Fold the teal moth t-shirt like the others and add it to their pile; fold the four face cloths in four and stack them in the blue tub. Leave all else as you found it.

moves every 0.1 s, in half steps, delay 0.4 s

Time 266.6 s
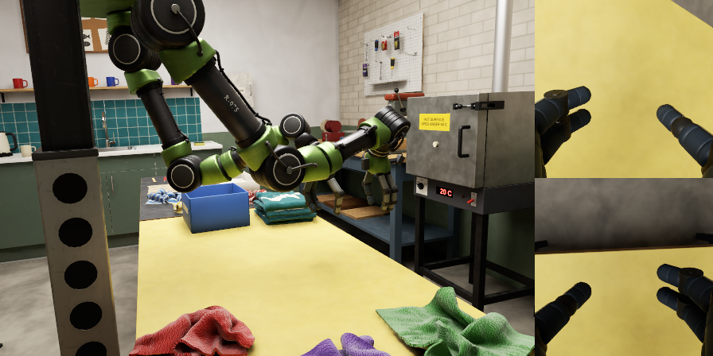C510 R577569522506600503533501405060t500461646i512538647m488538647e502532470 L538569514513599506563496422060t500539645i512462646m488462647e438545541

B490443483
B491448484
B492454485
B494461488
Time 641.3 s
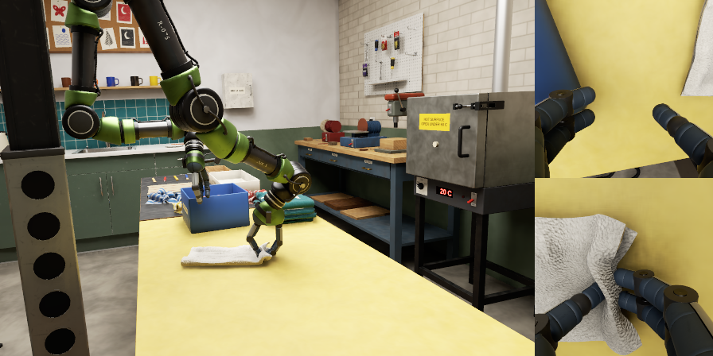C510 R494603524493600501600507499006t500477644i512500646m488499645e457499484 L442569571510599503495504400052t500535646i512466646m488466647e358504555

R498492499
R498488499499498497500
R494482498502498494500
R490474498504500488500
R484464499505500482500
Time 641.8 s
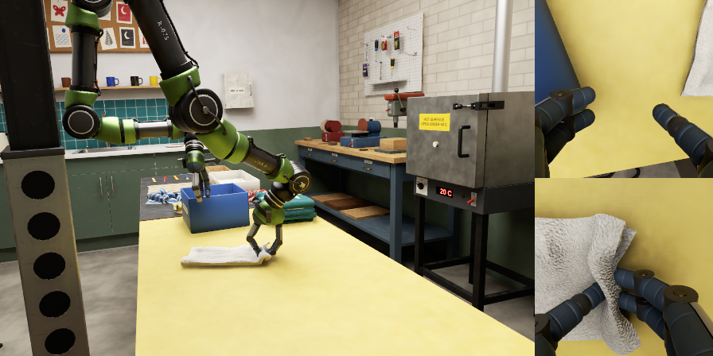C510 R495602524493600501600507499005t500477644i512500646m488499645e456499484 L442569571510599503495504400052t500535646i512466646m488466647e358504555

R481458499506500477500i500481489
R474456499505500479500
R470458501504502481500
R466460501504502483500
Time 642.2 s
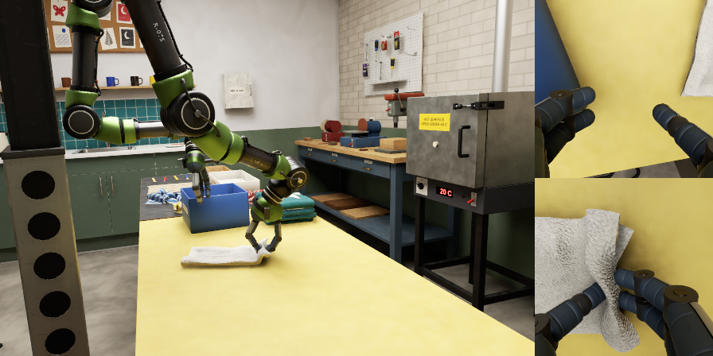C510 R494598524498600502600502499005t500477644i512500646m488500645e449502480 L442569571510599503495504400052t500535646i512466646m488466647e358504555

R466462501503502485500
R466462501504502488500
R466464501504502488500
R467468502504502488500
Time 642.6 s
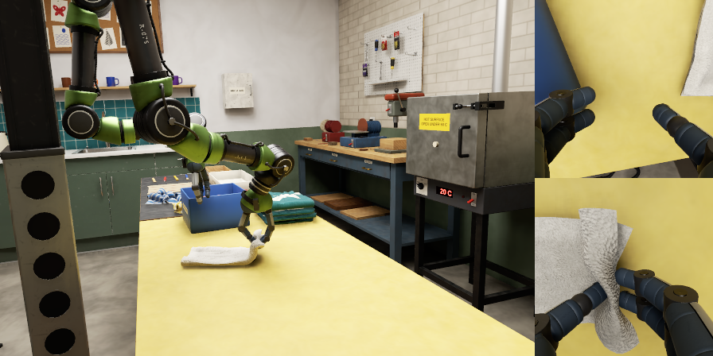C510 R490592524509599504600491499005t500478643i512500646m488500645e439504474 L442569571510599503495504400052t500535646i512466646m488466647e358504555

R471474499502502490500m500483490
R478480500
R486486500501500496500
hold
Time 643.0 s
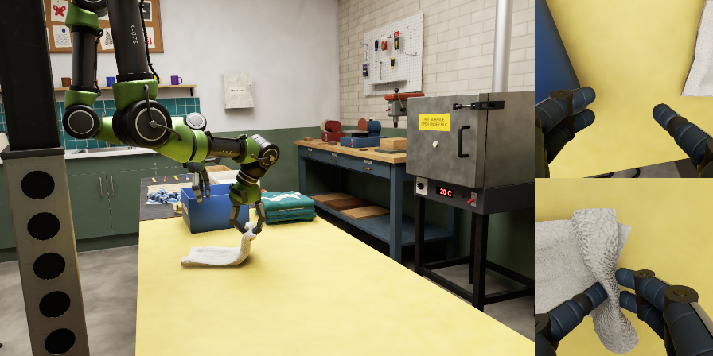C510 R484585525518598506598482497005t500478643i512501647m488500645e428505466 L442569571510599503495504400052t500535646i512466646m488466647e358504555

R496496499
hold
hold
hold
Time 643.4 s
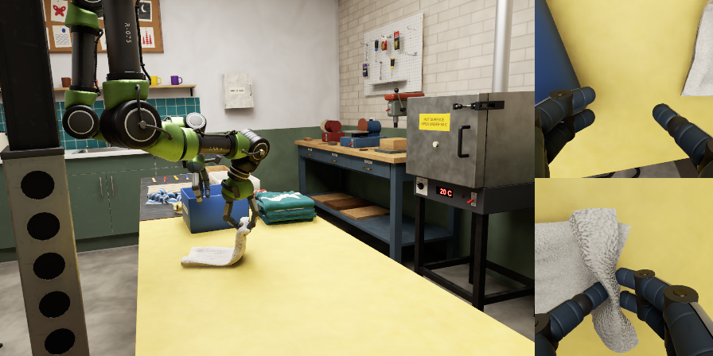C510 R481582525521598507598479497005t500478643i512501647m488500645e426505463 L442569571510599503495504400052t500535646i512466646m488466647e358504555

R490498500501502498500
R480498501499502497500
R467496502501502496500
R458496500
R451494500501502496500
R450494502501502496500
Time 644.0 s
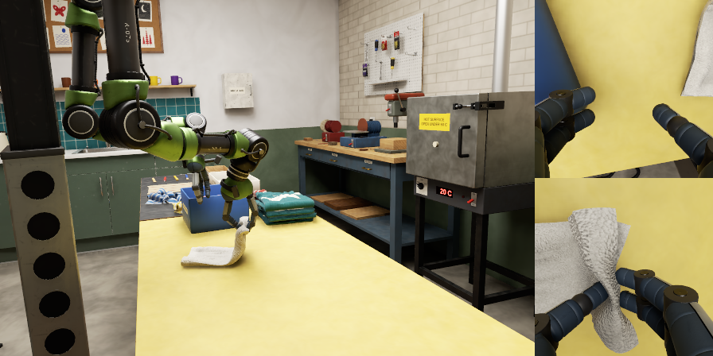C510 R481582525521597507598479497005t500478643i512501647m488500645e425505463 L442569571510599503495504400052t500535646i512466646m488466647e358504555

R450496502499502494500
R453500501499502494500
R453504501499502494500
R453510501
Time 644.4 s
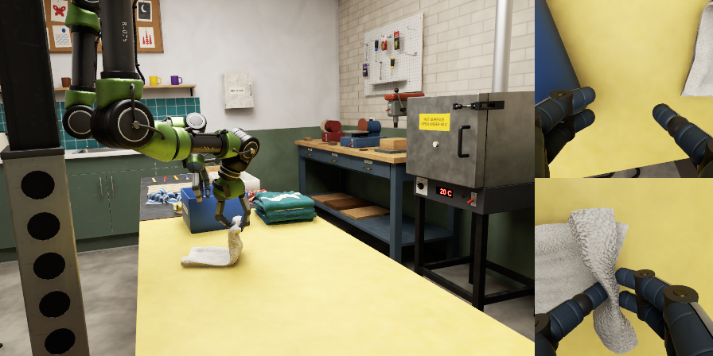C510 R474581525524597506597477496005t500478643i512501647m488500645e421505457 L442569571510599503495504400052t500535646i512466646m488466647e358504555

R456518501498504496500
R457522502498504496500
R460526502498504496500
R460528502498504496500
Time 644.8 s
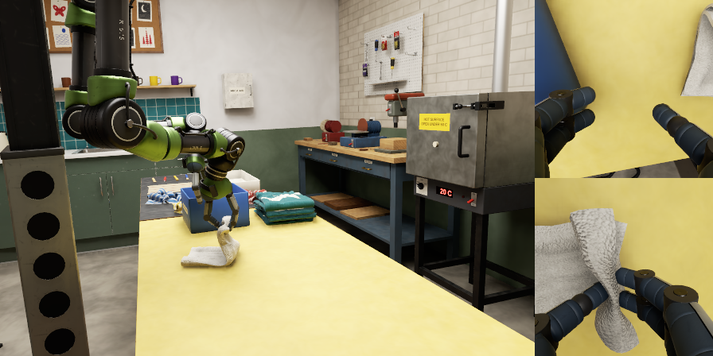C510 R467581526527596506596474495005t500478643i512501647m488500645e420504454 L442569571510599503495504400052t500535646i512466646m488466647e358504555

R463532501496504495500
R466534501497502493500
R468536500497502491500
R470536501498502489500i500479488
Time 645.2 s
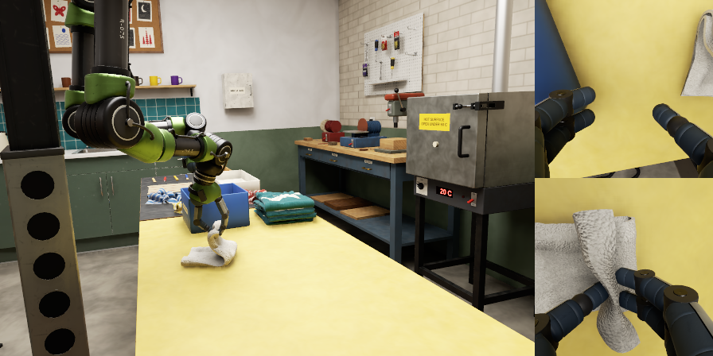C510 R460585526529596504596471493005t500478643i512501647m488500645e420504450 L442569571510599503495504400052t500535646i512466646m488466647e358504555

R473536501498502489500
R477532501498502489500
R483526500500502490500
R487518501500502493500
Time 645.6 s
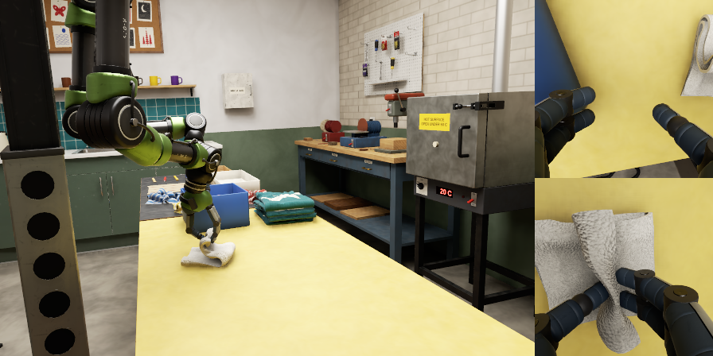C510 R454590526533595501594468493005t500479643i512501647m488500645e421504449 L442569571510599503495504400052t500535646i512466646m488466647e358504555

R491510499
hold
hold
hold
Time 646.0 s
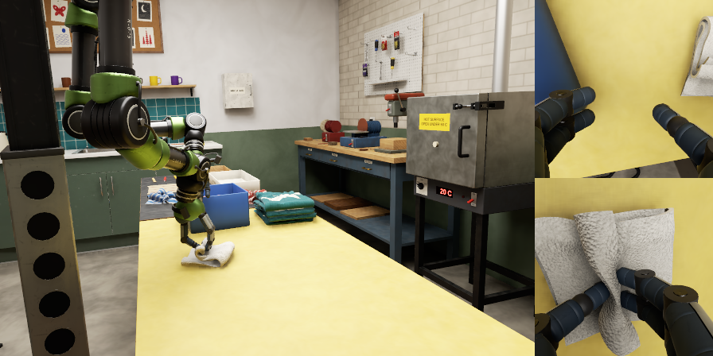C510 R450596527539592499592461492005t500479643i512501647m488501646e424504449 L442569571510599503495504400052t500535646i512466646m488466647e358504555

R496500499m500483490
Rt500514496i500490493m500493495
R493500500t500501500i500512498m500514500
R491500499t500491502i500524499m500525501
R488500499t500488503i500522500m500523501
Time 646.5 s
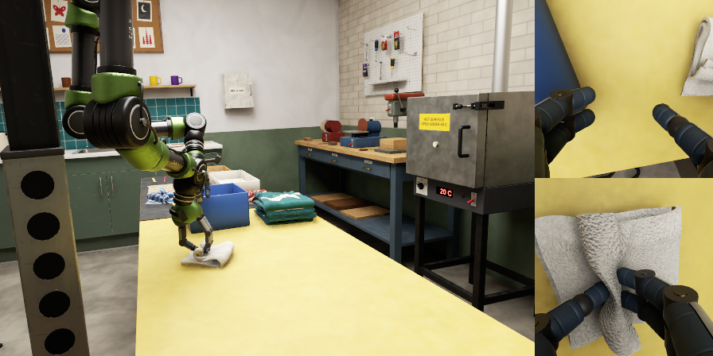C510 R449597526540592499591460492005t500479643i512501647m488500646e424504449 L442569571510599503495504400052t500535646i512466646m488466647e358504555

R490498500t500488503i500523500m500522501
R490498500t500495501i500512500m500511500
R491498499t500499500i500506500m500505500
R491500499i500501500
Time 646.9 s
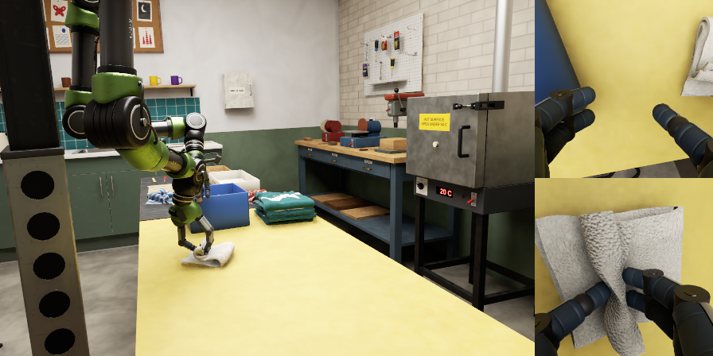C510 R448597527540592499591460492022t500476644i512515646m488516646e425504449 L442569571510599503495504400052t500535646i512466646m488466647e358504555

R491500499
R490498500
R490498500
R490498500
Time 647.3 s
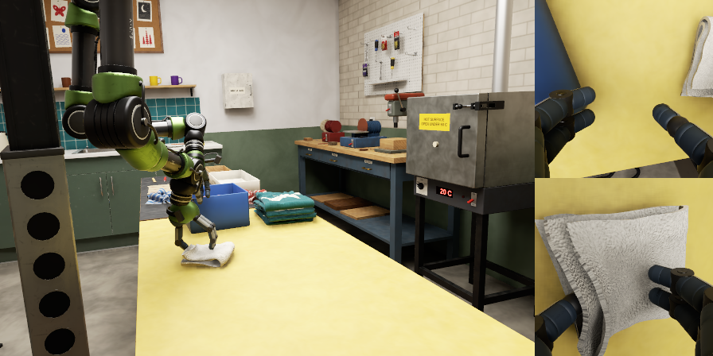C510 R447597527540591499591460491045t500468646i512530646m488530647e425504449 L442569571510599503495504400052t500535646i512466646m488466647e358504555

R488500499
R483498500
R476496500499500502500
R471496499
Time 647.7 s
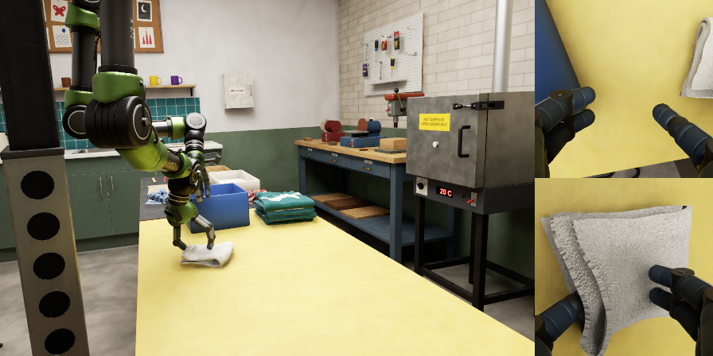C510 R445597527540591499591460491045t500469646i512531646m488530647e425504448 L442569571510599503495504400052t500535646i512466646m488466647e358504555

R468496500
R470496501501500503500
R469496503
R470494501501500503500
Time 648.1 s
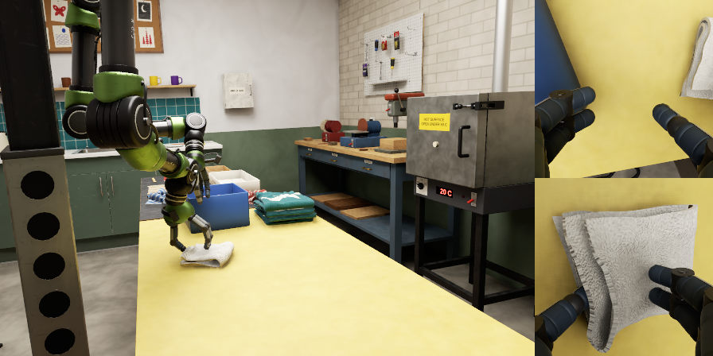C510 R443597527540592499591460491045t500469646i512531646m488530647e426504448 L442569571510599503495504400052t500535646i512466646m488466647e358504555

R468494500499500504500
R468494500501498506500
R470494501500498507500
R470494501500498507500
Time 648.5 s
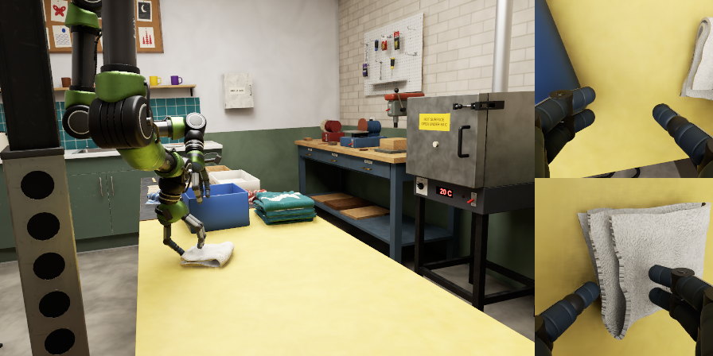C510 R438596527539592499592461492045t500469646i512531646m488530647e427504447 L442569571510599503495504400052t500535646i512466646m488466647e358504555

R472490502500500507500
R478478500501500506500
R487460498503500507500
R495438494503498509500
